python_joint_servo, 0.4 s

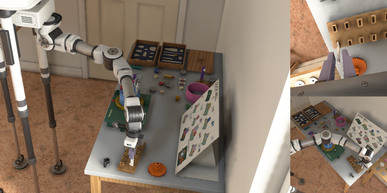R joints 12 90 98 57 85 83 -63, 746 -429 101, 0 0 -100, 10 100 0, 16. Torso joints 672. Base. Camera 937 -1577 1272, -10 80 -59, 98 17 5
arm.servo_j([0.205, 1.568, 1.718, 1.002, 1.490, 1.445, -1.106])
arm.gripper.move(0.016)
torso.move(0.672)
base.move(0.000, 0.000, 0.000)

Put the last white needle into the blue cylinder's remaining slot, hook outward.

arm.servo_j([0.205, 1.567, 1.719, 1.002, 1.490, 1.443, -1.105])
arm.gripper.move(0.000)
